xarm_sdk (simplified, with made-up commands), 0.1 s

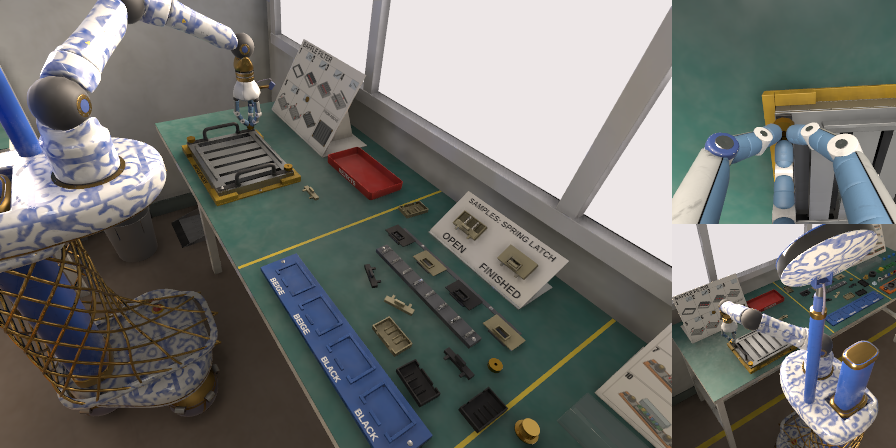R 557 236 64, 1 0 -100, -53 -85 -1, 6, tips 0 -11 147, 9 6 146, -9 5 146. Base. Camera 148 -963 677, 42 63 -66, 85 -52 6
arm.set_servo_cartesian([557.0, 236.5, 63.6, -179.5, -0.3, -32.0])
arm.set_gripper_position(36)
arm.move_thumb(0.0, -11.2, 146.6)
arm.move_index(9.3, 6.2, 146.4)
arm.move_middle(-9.3, 5.3, 146.4)
base.move(0.0, 0.0, 0.0)

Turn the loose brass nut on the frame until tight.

arm.set_servo_cartesian([556.5, 235.9, 65.3, -179.5, -0.3, -30.5])
arm.set_gripper_position(69)
arm.move_thumb(0.0, -13.0, 147.2)
arm.move_index(10.3, 8.6, 147.4)
arm.move_middle(-12.3, 6.4, 148.3)
